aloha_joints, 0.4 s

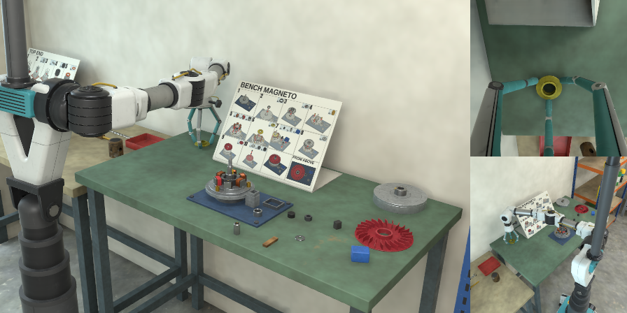R joints 89 7 -85 30 -97 88 59, 743 -50 12, 0 0 -100, -80 60 0, 54, tips 0 -32 200, 29 17 200, -29 17 199. Torso joints 314. Base. Camera -921 -1222 791, 79 49 -38, 53 -85 1
[1.550, 0.121, -1.480, 0.521, -1.690, 1.535, 1.037, 0.31, 0.000, -0.032, 0.200, 0.029, 0.017, 0.200, -0.029, 0.017, 0.199, 0.314, 0.000, 0.000, 0.000]

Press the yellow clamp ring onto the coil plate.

[1.549, 0.121, -1.480, 0.523, -1.691, 1.534, 1.038, 0.21, 0.000, -0.020, 0.197, 0.015, 0.009, 0.195, -0.015, 0.009, 0.196, 0.314, 0.000, 0.000, 0.000]
